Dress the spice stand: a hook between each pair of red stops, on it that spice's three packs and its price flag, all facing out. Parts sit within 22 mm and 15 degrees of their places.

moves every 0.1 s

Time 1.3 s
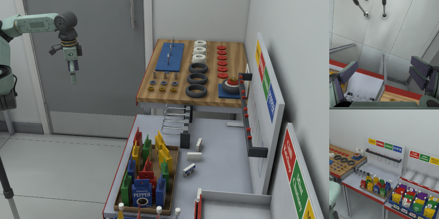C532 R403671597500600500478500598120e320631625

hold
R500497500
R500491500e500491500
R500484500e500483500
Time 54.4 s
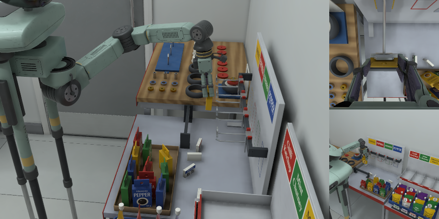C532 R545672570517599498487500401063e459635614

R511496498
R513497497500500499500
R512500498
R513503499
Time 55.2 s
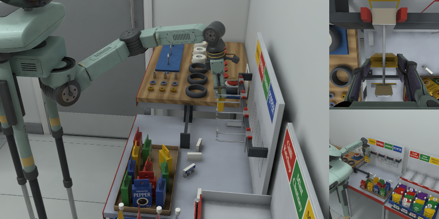C532 R558673568517599498487500401063e467636606

R525499496
R525499497
R523499497
R516500498
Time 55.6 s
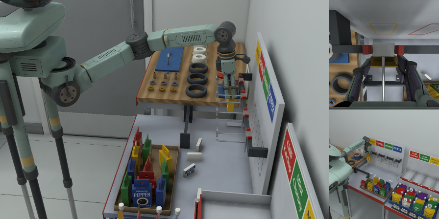C532 R567673567517599498487500401063e474636597

R507501499
hold
R500500500
hold
hold
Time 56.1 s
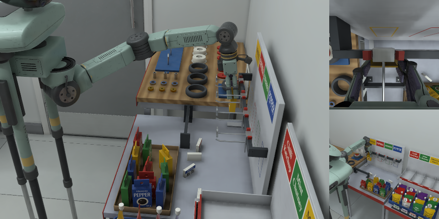C532 R569673567518598498487500401063e475636595

R500500500500500500511
hold
hold
hold
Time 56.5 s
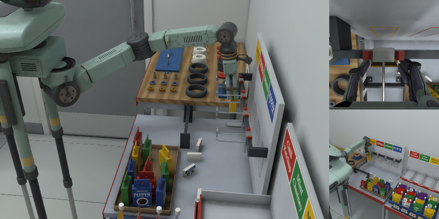C532 R569673567518598498487500401074e476636595

hold
hold
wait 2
R489500501
R476500503
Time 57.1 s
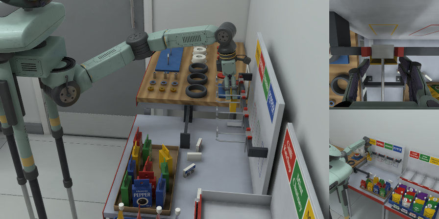C532 R566673567518598498487500401074e475636597

R463500506
R455500506
R451500505500501501500e467502536
R453500503499504501500
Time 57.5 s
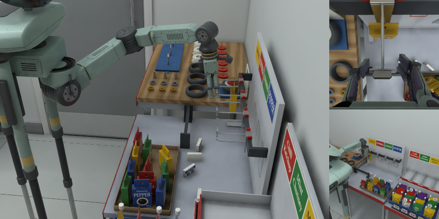C532 R548673569518598498486501401074e463636611

R458502493499513501500
R466505482500524501500
R472507472500533502500
R476507467500538502500
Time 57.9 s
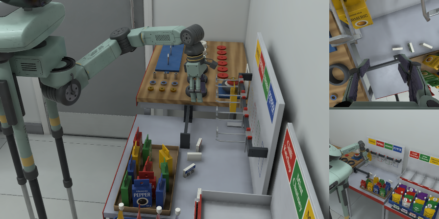C532 R535675561516598492453501412074e456638619

R479507464500540501500
R479507464500540501500
R480507466500538501500
R479507465500539501500
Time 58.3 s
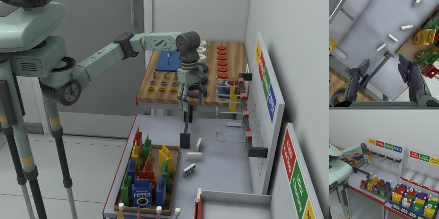C532 R526678547509599486413500451074e459643617

R479507465499539500500
R479507465499540500500
R480507467500538501500
R479507466500539501500e517504484
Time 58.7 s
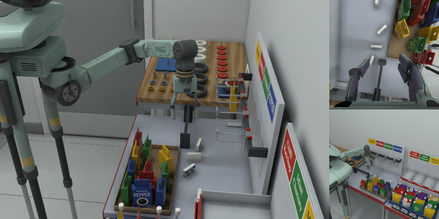C532 R518681533499599483400500505074e465647612

R479507465500539500500e515496483
R479507466500539500500e516497481
R480506467500538500500e518499478
R479507466500539500500e517494477
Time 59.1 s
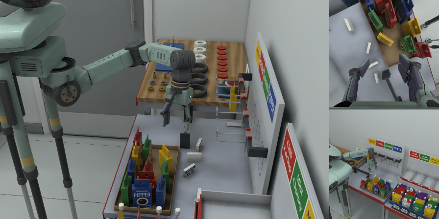C532 R509683519491599486418500557074e472647605

R480507467500538500500e516492476
R481508469500536501500
R486514476500528501500
R490518484499518500500
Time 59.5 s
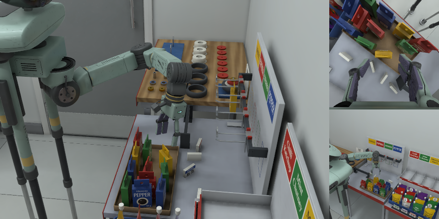C532 R502688507485599493451499587074e479646595

R495514493499509500500
R498507498
hold
hold
R500500500
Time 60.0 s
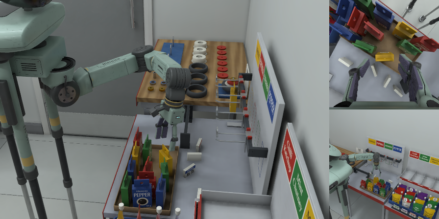C532 R501691506485599493456500590074e480649594

hold
hold
R501509502
R501519503
R501528503
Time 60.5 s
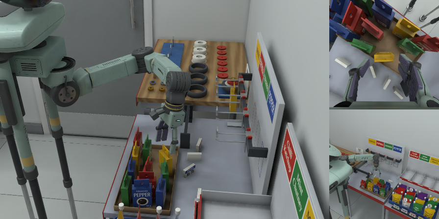C532 R501696507485599493456500590074e480651594

R501531501
R501529500
R500523500
R500512500
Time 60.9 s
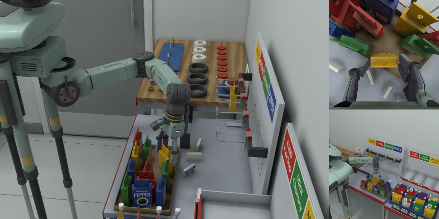C532 R502707507484599493456500590074e479657595

hold
R500500500
R500500500500500499486
hold
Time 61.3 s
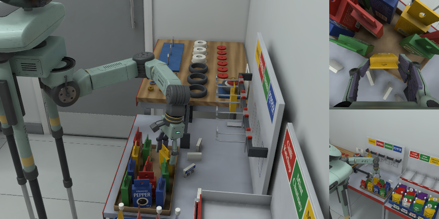C532 R502707507485599493456500590070e479657596

hold
hold
hold
hold
R500489500500499501496
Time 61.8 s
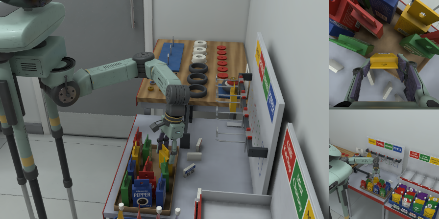C532 R502707507485599493456500590063e479657596

R501477502500498501500
R505465508500490500500
R510462517500481500500
R516469525500471500500
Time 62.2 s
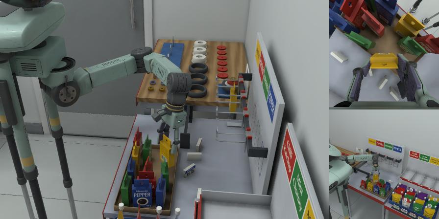C532 R503695510486599491444500583063e477651598

R520478531500464500500
R521487533500462500500
R522488535500460500500
R521489535500460500500
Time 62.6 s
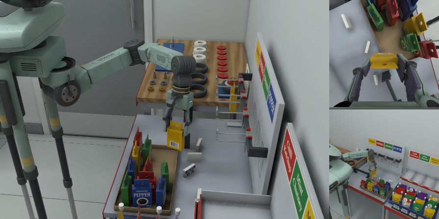C532 R512688523492599485410500544063e469646608

R522488535500460500500
R522488534501460500500
R522489534501461500500
R521489534500461500500
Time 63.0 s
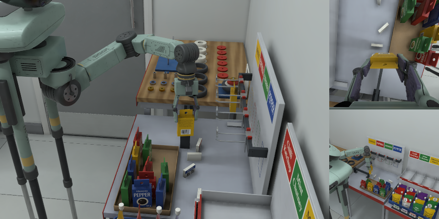C532 R521683537502599483401499488063e462640614

R521488535500460499500
R521488535500460499500
R522488535501461500500
R522489534500461500500
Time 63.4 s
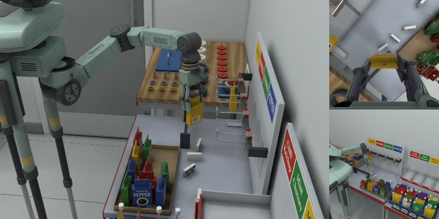C532 R530678552510599487423500436063e456634617

R521489534500461500500
R521488534500461500500
R521488533501462500500e500491496
R522491526501469499500e508502495
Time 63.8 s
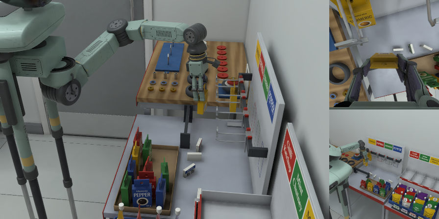C532 R539674566515599494468499405063e454629616

R521496516501480499500
R515499507500490500500
R508499502
hold
